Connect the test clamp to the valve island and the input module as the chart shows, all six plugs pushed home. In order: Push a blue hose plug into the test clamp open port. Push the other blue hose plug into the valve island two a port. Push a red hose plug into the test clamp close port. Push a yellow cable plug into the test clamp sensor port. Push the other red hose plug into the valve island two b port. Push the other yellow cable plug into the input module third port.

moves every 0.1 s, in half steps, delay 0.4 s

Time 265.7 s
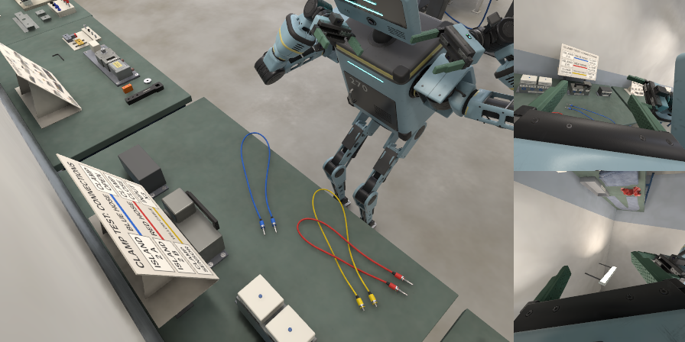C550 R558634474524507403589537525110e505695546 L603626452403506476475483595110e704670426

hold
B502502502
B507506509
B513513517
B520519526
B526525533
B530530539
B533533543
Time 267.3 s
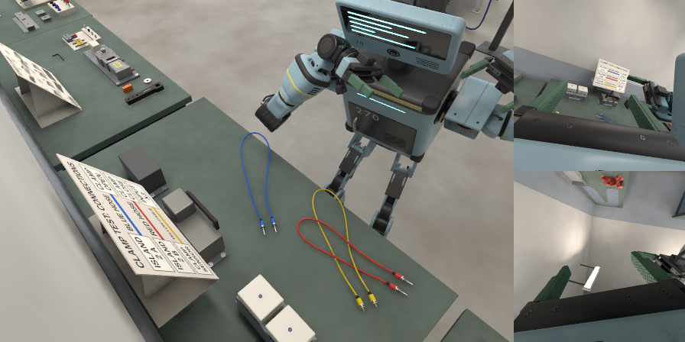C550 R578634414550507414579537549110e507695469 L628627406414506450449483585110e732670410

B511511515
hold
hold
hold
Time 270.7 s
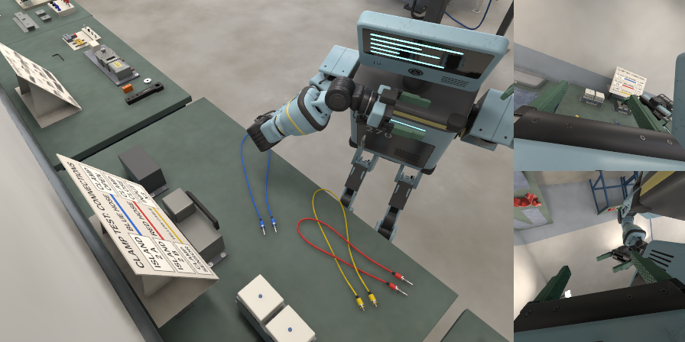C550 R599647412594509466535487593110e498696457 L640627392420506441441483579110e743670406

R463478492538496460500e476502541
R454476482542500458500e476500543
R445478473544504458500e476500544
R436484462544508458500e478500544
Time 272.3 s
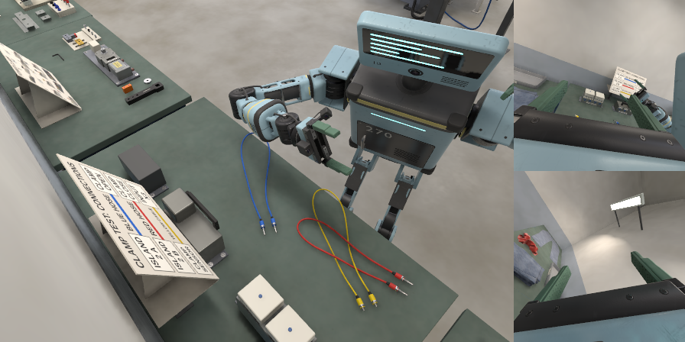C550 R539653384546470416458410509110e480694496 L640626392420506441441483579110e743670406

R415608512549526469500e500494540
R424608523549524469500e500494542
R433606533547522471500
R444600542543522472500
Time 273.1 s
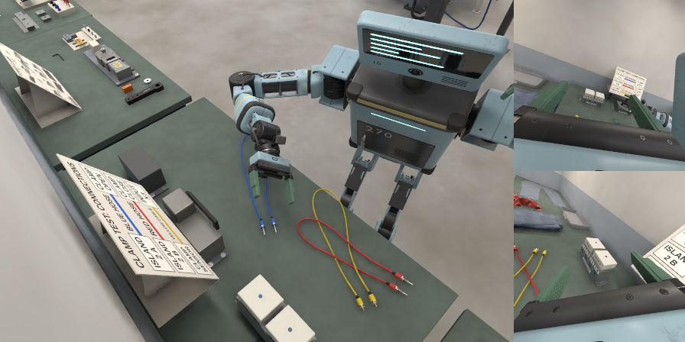C550 R502699388508529404417448478110e480692516 L640626392420506441441483579110e743670406

R483564552532512479500
R489554551528510481500
R492546547524508482500
R496540543521506484500
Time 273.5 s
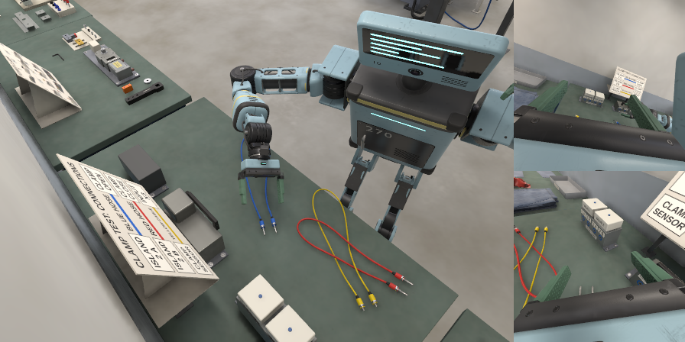C550 R495717399505553416407472477110e481692523 L640626392420506441441483579110e743670406

R499534536519506486500
R501526530515504489500
R501520526511502491500
R500514518509502493500
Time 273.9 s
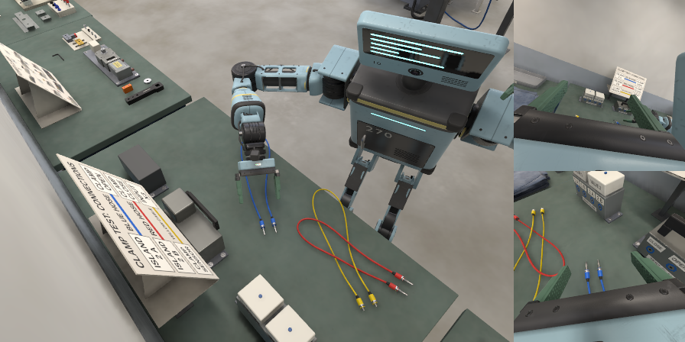C550 R493727410509567426403490479110e482691528 L641626392420506441441483579110e743670406

R501508512506502495500
hold
R500500502502500500500
R500500500
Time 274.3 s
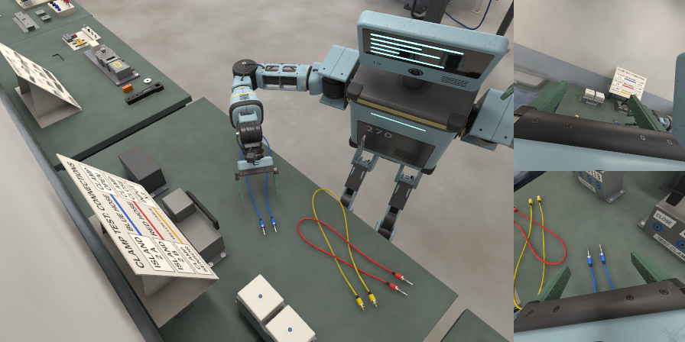C550 R493732415512573433402499481110e482691530 L641626392420506441441483579110e743670406

hold
hold
R501512490500500500460e497500488
R502526478500500500460e494504478
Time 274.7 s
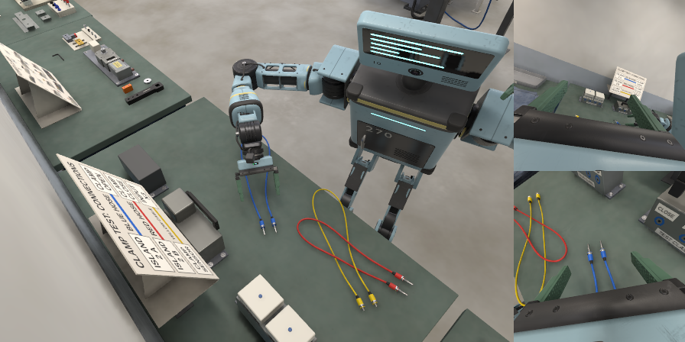C550 R494732416512574434402500481110e482691531 L641626392420506441441483579110e743670406

R501538468498498500460
R500546462498498500460
R503550464500498500460
R503548470500498500470
R502544478
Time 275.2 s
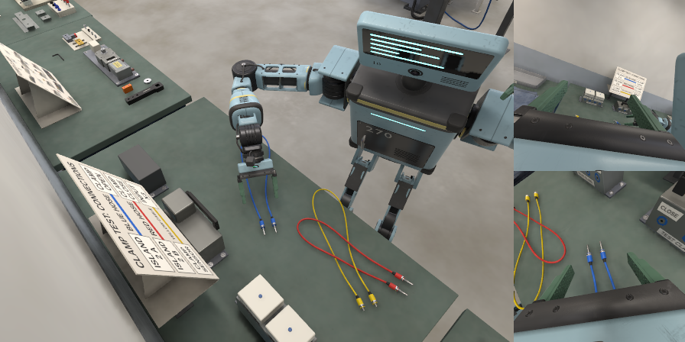C550 R494736413513574434402500481083e481692526 L641626392420506441441483579110e743670406

R501540486
R499534492
R500528496
R500520498
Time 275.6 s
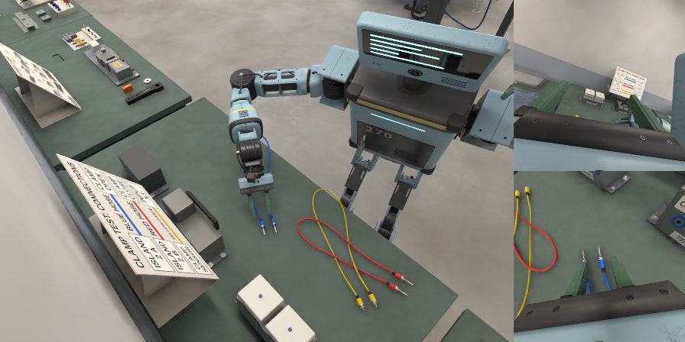C550 R494747405514574434402500479031e480697519 L641626392420506441441483579110e743670406

R500514500
hold
hold
R500500500500500500469
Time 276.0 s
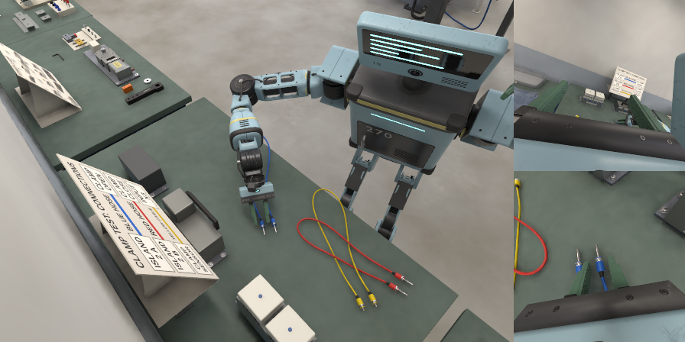C550 R494754404514573433402500479031e481700517 L640626392420506441441483579110e743670406

hold
hold
hold
hold
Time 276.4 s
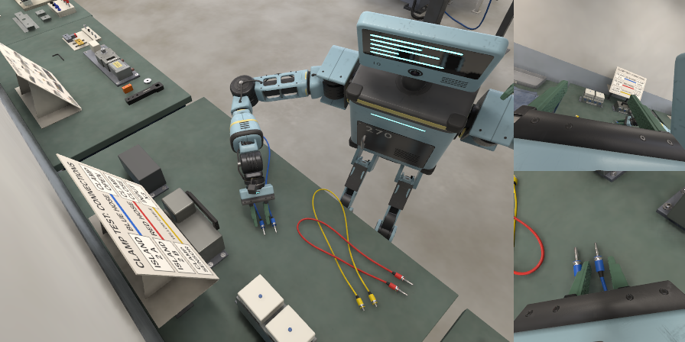C550 R494755404514573433402500480031e481700517 L641626392420506441441483579110e743670406

hold
R498476500500504500500
R496454500500512500500
R488442503500528500500
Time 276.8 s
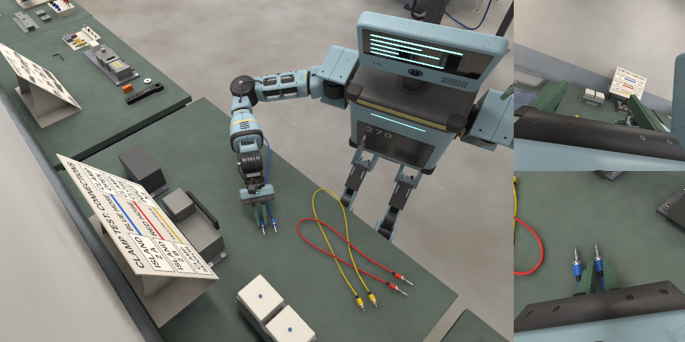C550 R494755404514573434402500480014e481700517 L640626392420506441441483579110e743670406

R480442506502542500500e498478504
R463446512502550502500e499480506
R450456519500554502500e499484512
R440474524500554500500
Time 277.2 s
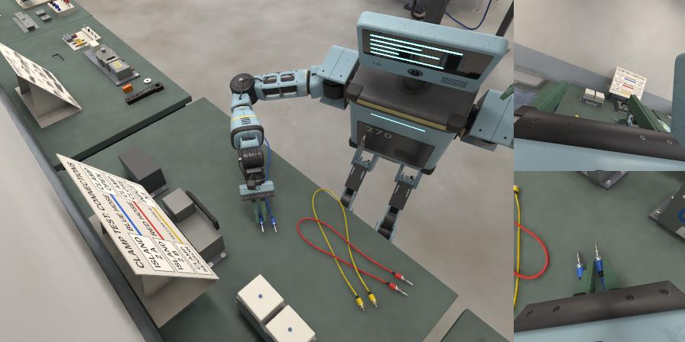C550 R493747404507573432400500490014e480697518 L640626392420506441441483579110e743670406

R434488526500552500500
R432502525500552500500
R431512519502552500500
R432520507502552500500
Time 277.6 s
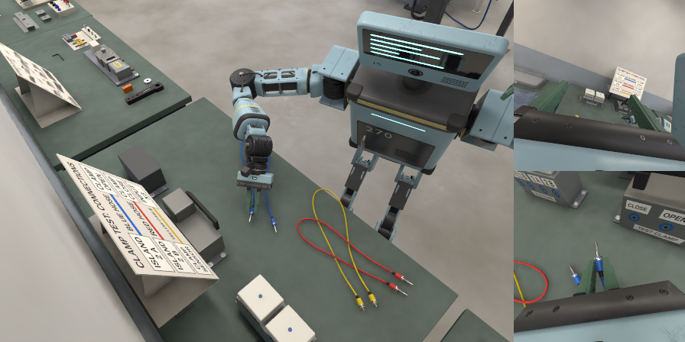C550 R483738408481574436404500529014e480694520 L641626392420506441441483579110e743670406

R439524496500550500500
R452528487500536502500
R466526481502518502500
R483516488
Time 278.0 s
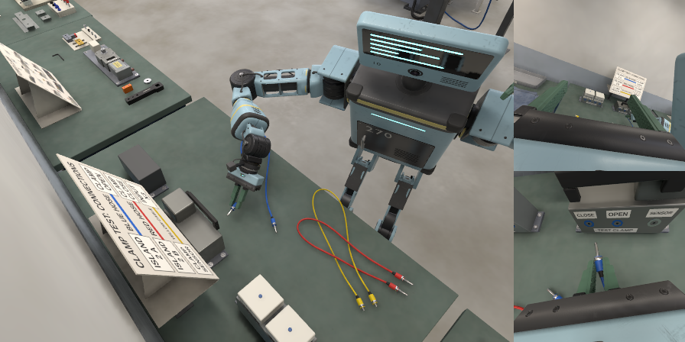C550 R468740412458575448422500563014e480696518 L641626392420506441441483579110e743670406

R496504496500502500500
hold
hold
R500500500
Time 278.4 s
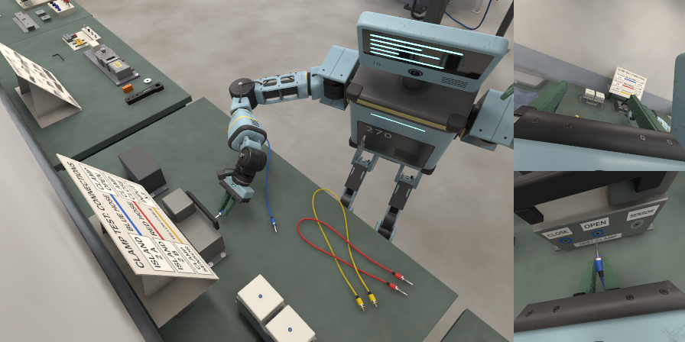C550 R460745409450575457434500576014e480699510 L640626392420506441441483579110e743670406

R496500498
R492500499
R490500499
R490498499e498492502
R492498499
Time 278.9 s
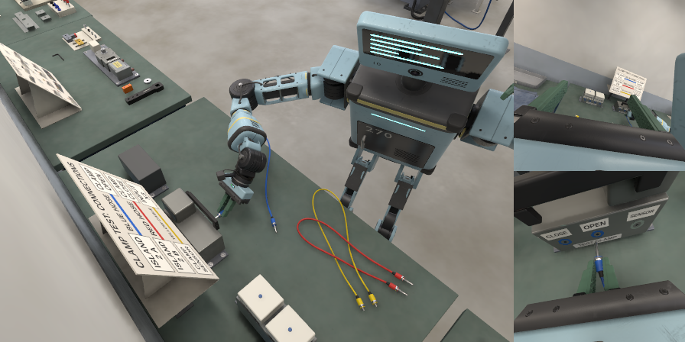C550 R460745409450575457435500576014e480699510 L640626392420506441441483579110e743670406

R492498497
R494500497
R494500497498498500500
R493500495
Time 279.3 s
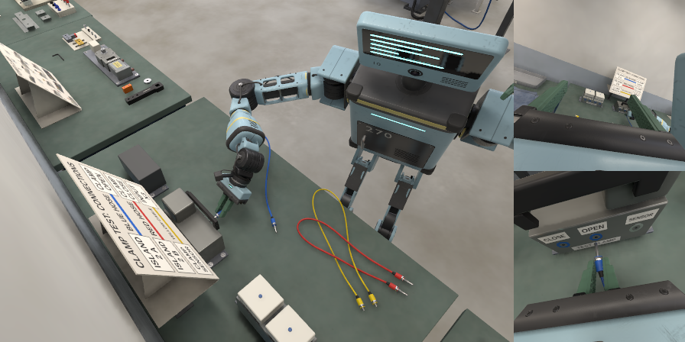C550 R458745408449575457435500576014e480698510 L640627392420506441441483579110e743670406

R491500495500500500500
R491500493
R491500491
R493500493
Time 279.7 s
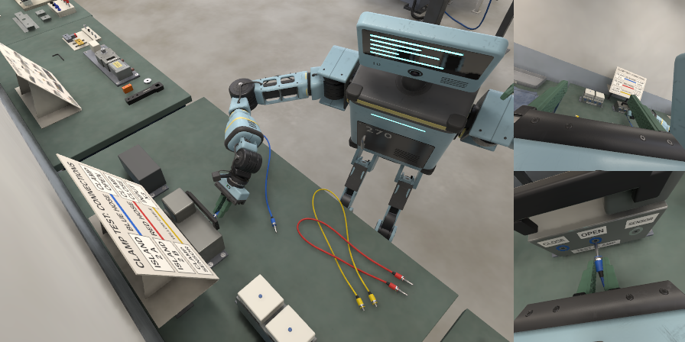C550 R457745408450574456434500575014e480698510 L640626392420506441441483579110e743670406

R493500493
R491500493
R491500491
R489500491
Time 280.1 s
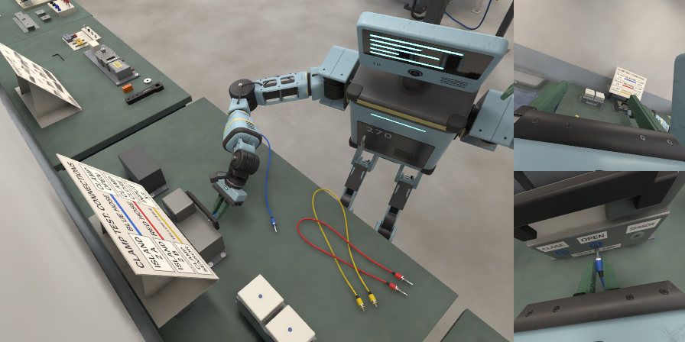C550 R455745406450575456434500576014e480698508 L641626392420506441441483579110e743670406

R489500491
R489500491
R489500489
R485500487
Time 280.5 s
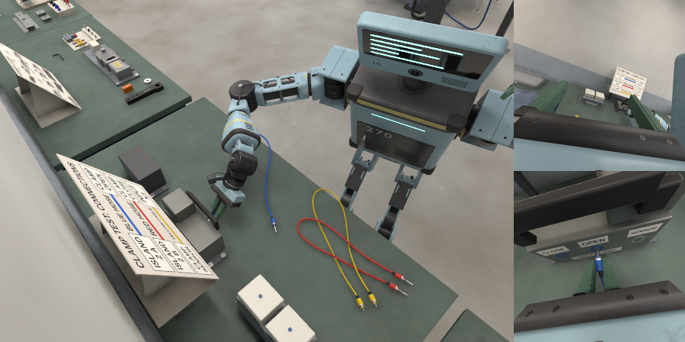C550 R453745405450575456434500576014e480699507 L641626392420506441441483579110e743670406

R483500486
R483500486
R485500485
R485500485
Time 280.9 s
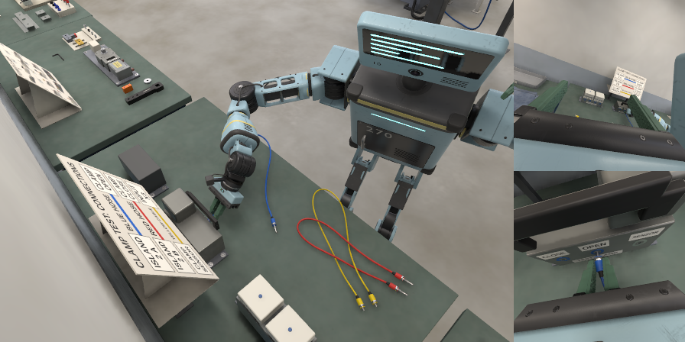C550 R452744404450575457434500576014e480699505 L641626392420506441441483579110e743670406

R485500485
R480500484
R498502498500500500500
R498502498498500502500
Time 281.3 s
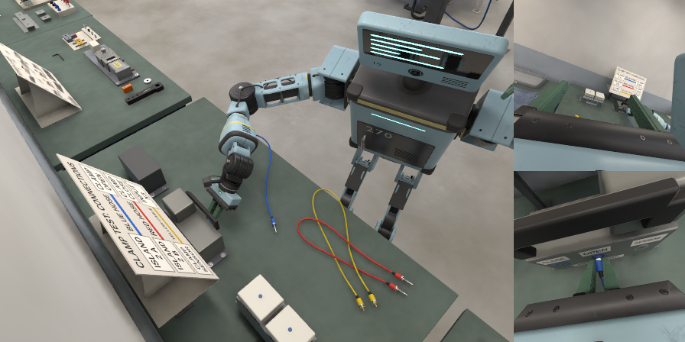C550 R451745402450575457434500576014e480699504 L641626392420506441441483579110e743670406

hold
hold
hold
hold
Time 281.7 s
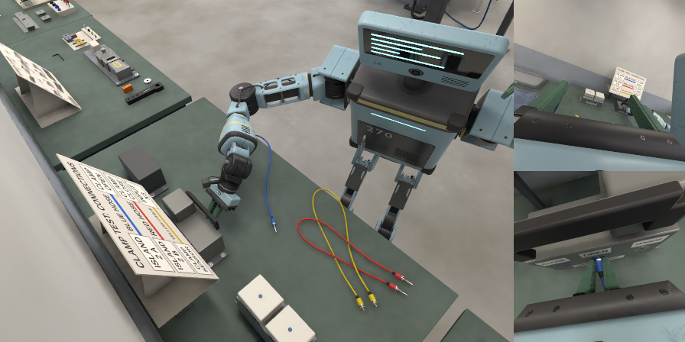C550 R450745402451576457434500575014e480699504 L640626392420506441441483579110e743670406

R500500498496500502500
R502500500
hold
R502498502500500500500
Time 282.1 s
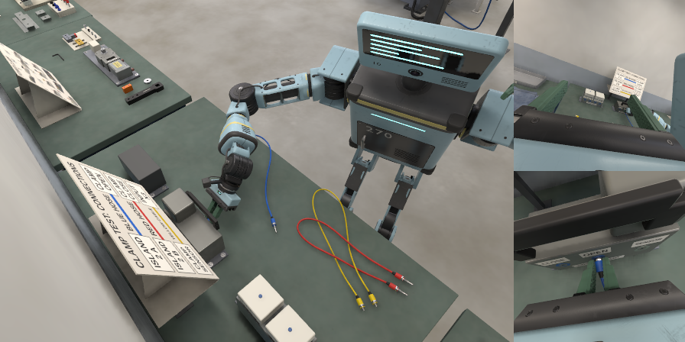C550 R450745402450576457434500575014e480699504 L641626392420506441441483579110e743670406

hold
hold
R502498500500500500517
hold
hold
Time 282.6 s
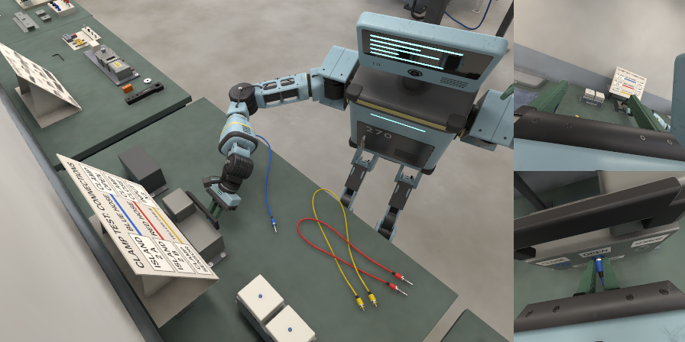C550 R450745402450575456434500575014e480699505 L640626392420506441441483579110e743670406

R500500502
R504490504
R511468509500498500500
R527450511500484500500
R552446513498464502500
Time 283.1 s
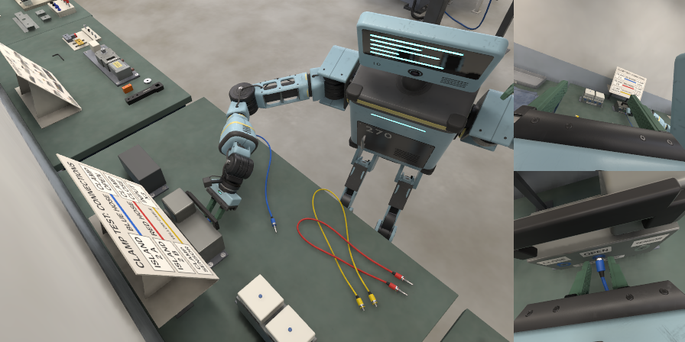C550 R451744402450575456434500575031e480699505 L641626392420506441441483579110e743670406

R572456513498452502500
R584472512498450500500
R589488509498448500500
R593500509498448500500
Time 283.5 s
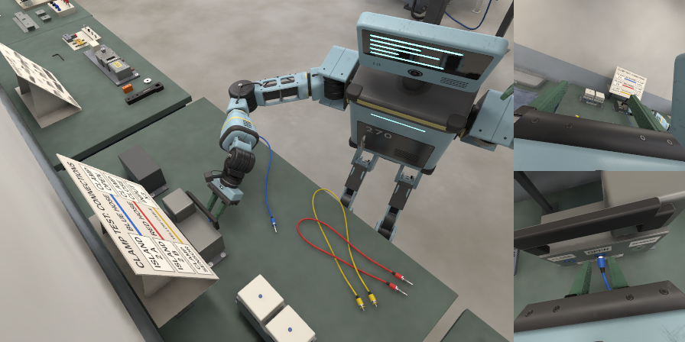C550 R455737404454574452428500569031e480696511 L640626392420506441441483579110e743670406

R593506509498448498500e503488534
R595512509498448498500
R593516509498448498500
R592524511498448498500
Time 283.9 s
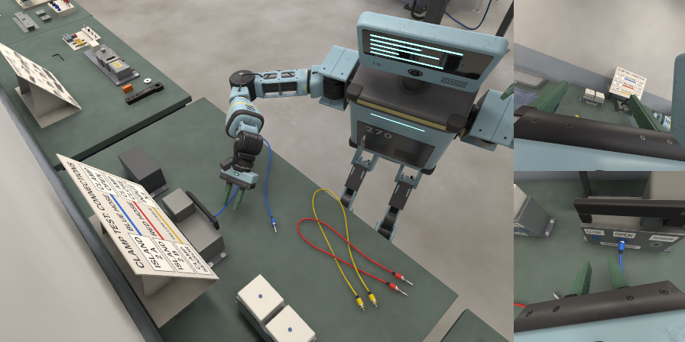C550 R474731407474573436407499537031e480694520 L640626392420506441441483579110e743670406

R577528509498456498500
R549536507498470500500
R524530504498482500500
hold
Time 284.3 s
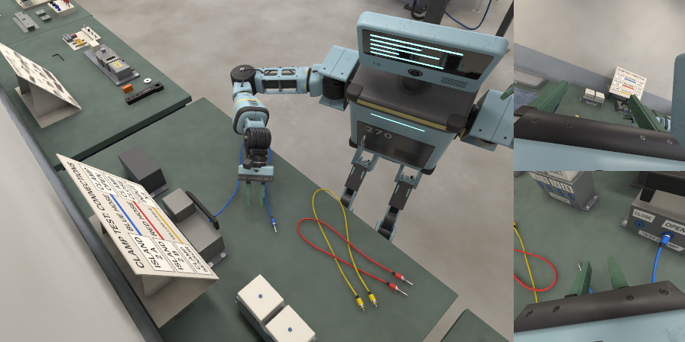C550 R494734409500572430400500500031e481693525 L641626392420506441441483579110e743670406

R502502500
hold
hold
R501522488
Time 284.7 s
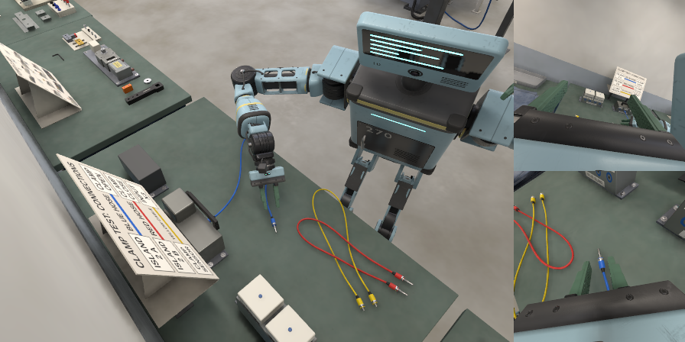C550 R503740410514570430402499479031e481695525 L640626392420506441441483579110e743670406

R504544478502500500500
R504558478502498500500
R503556486
R501544494
R500528500
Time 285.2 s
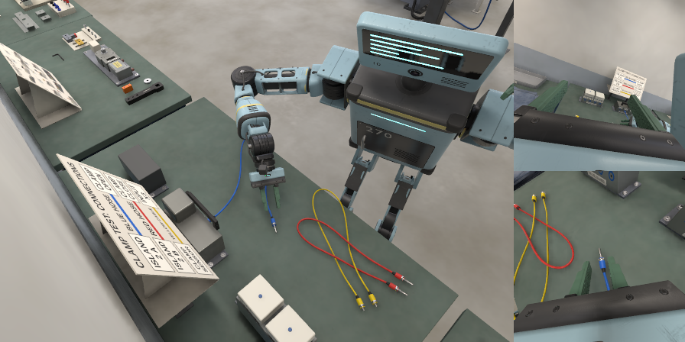C550 R504744408514571431402500479031e481697522 L641626392420506441441483579110e743670406

R500514502
hold
hold
R500500500500500500469
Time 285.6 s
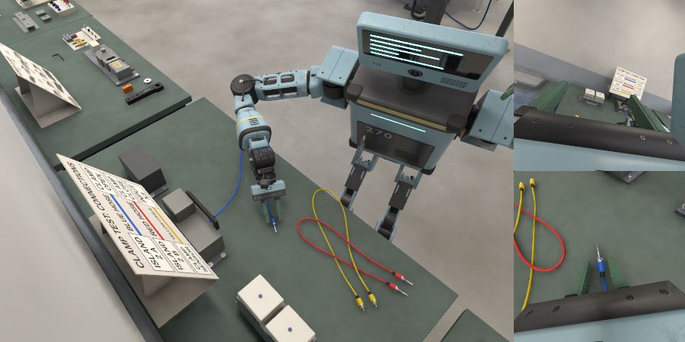C550 R504754406515571431402500479031e481701519 L640626392420506441441483579110e743670406

hold
hold
R498502498
hold
hold
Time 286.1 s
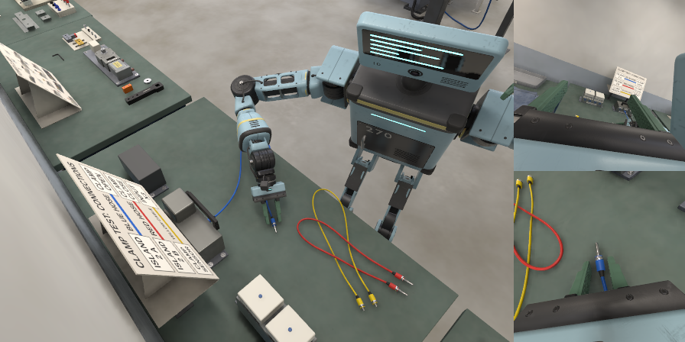C550 R504755406515571431402500479024e481701519 L641626392420506441441483579110e743670406

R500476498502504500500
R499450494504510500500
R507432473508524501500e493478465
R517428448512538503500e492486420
